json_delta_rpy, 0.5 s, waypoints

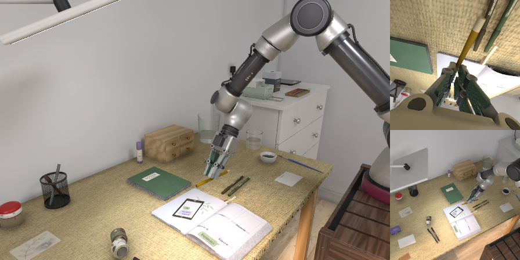R 783 131 83, 7 54 -84, -99 11 -1, 8. Camera 249 882 563, 60 -73 -33, -77 -64 1

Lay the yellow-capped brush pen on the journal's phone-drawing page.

{"arm": {"position": {"x": -4.9, "y": 110.5, "z": -17.0}, "rotation": {"roll": 0.3, "pitch": 0.0, "yaw": -6.6}, "grip": 0.00}}
